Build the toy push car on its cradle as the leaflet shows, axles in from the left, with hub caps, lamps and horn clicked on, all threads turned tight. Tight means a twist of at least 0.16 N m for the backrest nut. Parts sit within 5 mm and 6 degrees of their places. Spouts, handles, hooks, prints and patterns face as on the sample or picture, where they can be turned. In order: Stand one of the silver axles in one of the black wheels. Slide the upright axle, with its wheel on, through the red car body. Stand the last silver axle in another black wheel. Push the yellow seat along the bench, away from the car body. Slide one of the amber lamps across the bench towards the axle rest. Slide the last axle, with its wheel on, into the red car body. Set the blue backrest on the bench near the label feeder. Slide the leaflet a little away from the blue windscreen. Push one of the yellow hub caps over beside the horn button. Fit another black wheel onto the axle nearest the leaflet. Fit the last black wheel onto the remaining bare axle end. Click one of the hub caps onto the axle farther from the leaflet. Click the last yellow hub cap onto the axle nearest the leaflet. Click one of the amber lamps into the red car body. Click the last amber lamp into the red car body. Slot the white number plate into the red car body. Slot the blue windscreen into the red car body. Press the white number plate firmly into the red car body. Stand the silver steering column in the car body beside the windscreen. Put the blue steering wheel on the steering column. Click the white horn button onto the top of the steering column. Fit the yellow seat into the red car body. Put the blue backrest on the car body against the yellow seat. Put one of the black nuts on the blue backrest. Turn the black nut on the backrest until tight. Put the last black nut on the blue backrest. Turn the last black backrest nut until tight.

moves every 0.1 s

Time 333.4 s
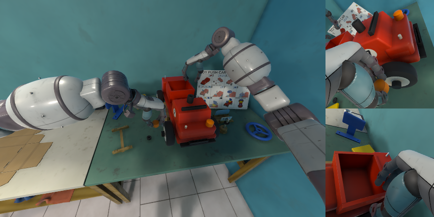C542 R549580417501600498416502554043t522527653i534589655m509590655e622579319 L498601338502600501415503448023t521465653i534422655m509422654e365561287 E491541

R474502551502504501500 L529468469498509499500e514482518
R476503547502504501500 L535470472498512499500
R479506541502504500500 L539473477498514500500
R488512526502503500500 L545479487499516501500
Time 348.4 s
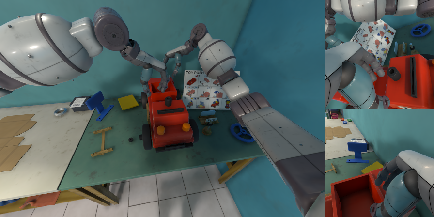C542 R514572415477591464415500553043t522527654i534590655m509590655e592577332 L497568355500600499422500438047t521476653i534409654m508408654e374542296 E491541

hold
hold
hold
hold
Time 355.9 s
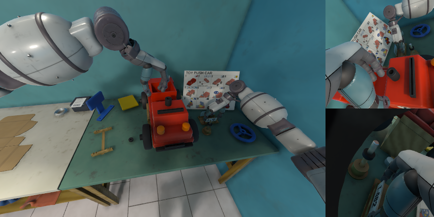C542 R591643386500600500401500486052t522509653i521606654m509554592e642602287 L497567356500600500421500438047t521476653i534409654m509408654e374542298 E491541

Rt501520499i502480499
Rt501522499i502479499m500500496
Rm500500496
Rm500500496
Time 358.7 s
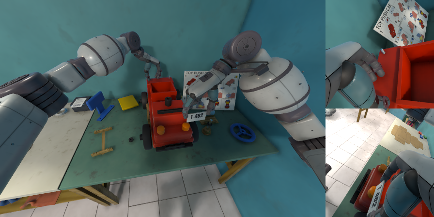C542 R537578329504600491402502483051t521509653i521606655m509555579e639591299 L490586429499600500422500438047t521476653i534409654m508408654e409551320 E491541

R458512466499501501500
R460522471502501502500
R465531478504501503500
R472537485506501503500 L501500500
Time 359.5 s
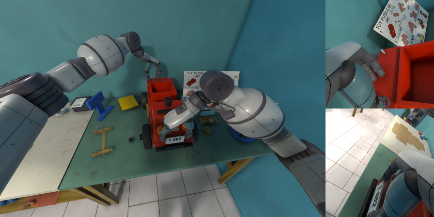C542 R517599317501600499401500485051t521509653i521606655m509555579e633604296 L490586429499600501422500438047t521476653i534409654m508408654e409551320 E491541

hold
hold
hold
R500503500 L500502500
R500505500 L500504500
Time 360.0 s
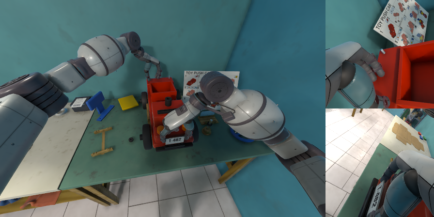C542 R517601317500600500401500485051t521509653i521606655m509555579e634605294 L490587429499600501422500438047t521476653i534409654m508408654e409551320 E491541

R501506499501500500500 L501504500
R501505499 L501503500
R501504499 L501503500
R501504499
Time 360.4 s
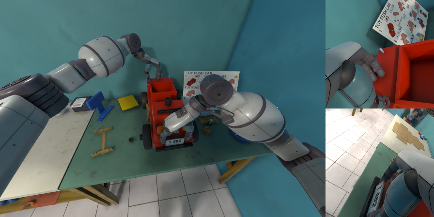C542 R518603317500600501401500485051t521509653i521606655m509555579e635606293 L490588429499600500422500438047t521476653i534409654m508408654e409552320 E491541

L500502500
hold
hold
hold
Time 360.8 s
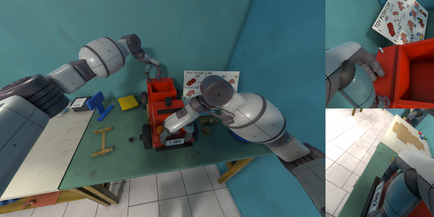C542 R518603317500600501401500485051t521509653i521606655m509555579e635606292 L490589429499600501422500438047t521476653i534409654m508408654e409552320 E491541

hold
hold
hold
R501500501
hold
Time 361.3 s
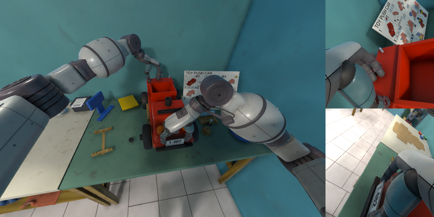C542 R518603317500600501401500485051t521509653i521606655m509555579e635606292 L490589429499600501422500438047t521476653i534409654m508408654e409552320 E491541

R501501501
R499501501
R498501500
R498501498
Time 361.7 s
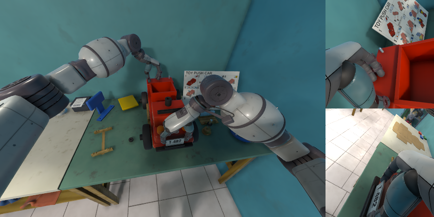C542 R518603317500600501401500485051t521509653i521606655m509555579e635606293 L490589429499600501422500438047t521476653i534409654m508408654e409552320 E491541

R500500498
R501501499
R502501501
hold
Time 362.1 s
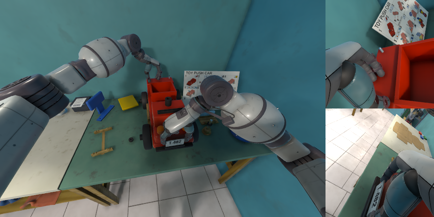C542 R518603316500600501401500485051t521509653i521606655m509555579e635606292 L490589429499600501422500438047t521476653i534409654m508408654e409552320 E491541

R500500501
R498500500
R499500500
hold
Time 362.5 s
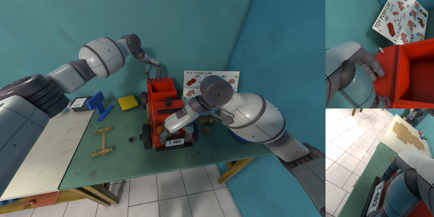C542 R518603317500600501401500485051t521509653i521606655m509555579e635606292 L490589429499600501422500438047t521476653i534409654m508408654e409552320 E491541

hold
R500501500
hold
Rt502521499m500501499
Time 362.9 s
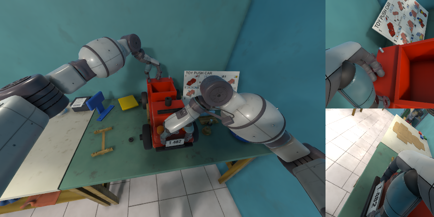C542 R518604317500600501401500485051t522509653i521606655m509555579e635606292 L490589429499600501422500438047t521476653i534409654m508408654e409552320 E491541

hold
R500502500
R500504500 L500501500
R500505500
R500505500
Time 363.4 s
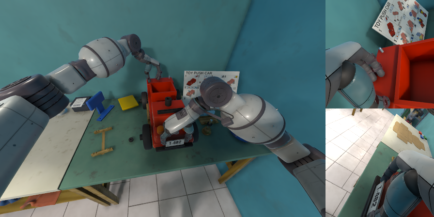C542 R518605317500600501401500485051t522509653i521606655m509556578e635606292 L490589429499600501422500438047t521476653i534409654m508408654e409552320 E491541

R500505500
R500505500 Lt500499501
R500505500
R500505500
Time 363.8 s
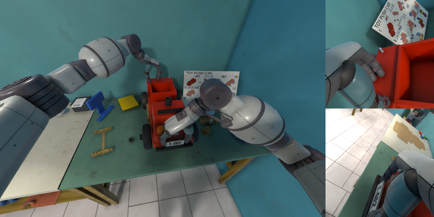C542 R518606317500600501401500486051t522509653i521606655m509556578e636607291 L490589429499600500422500438046t521475653i534409654m508408654e409552320 E491541

R500506500
R500507501
R500507501
R500500501500500500500 L500501501
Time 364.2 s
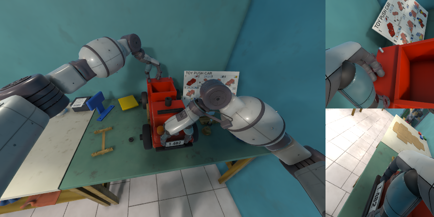C542 R518607317499600501401499485051t522509653i521605655m509556578e636607290 L490589429499600500422500438046t521475654i534409654m508408654e410552320 E491541

hold
hold
Lt500500499
hold
hold
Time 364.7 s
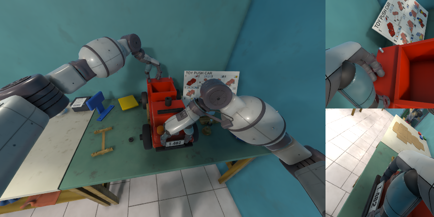C542 R518606317499600501401499485051t522509653i522605655m509556578e636607290 L490589429499600500422500438046t521475653i534409654m508408654e409552320 E491541

R500501500499500499500t500515500i501486500 L500489500
Rt500504500i500496500 L498479498
Rt500499500i500501500 L490473486
L482476472
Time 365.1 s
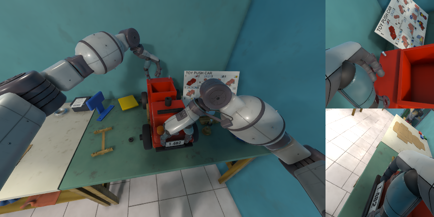C542 R518606317499600501401499485053t522508653i521607655m509556578e635607290 L488582426499600501422500438046t521475653i534409654m508408654e407549319 E491541

Rt500499500 L475476464e458491480
Rt500499500i500501500 L474477461
Rt500497500i500503500 L476478463
R500499500t500493500i500508500m500501504 L479481467
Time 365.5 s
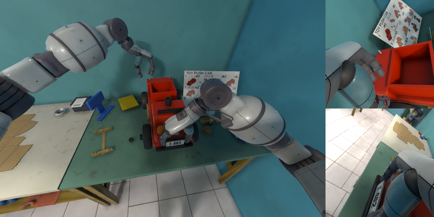C542 R518606317499600501401499486056t522506653i521609655m509556578e636607290 L479572411499600502422500437046t521475653i534409654m508408654e390546310 E491541

R500489500t499492500m500499507 L484486476
R500477501t499495500m500499513 L489491484
R499464503t499499500m500500509 L495496492
R500456505500499499500t500501500m500500507
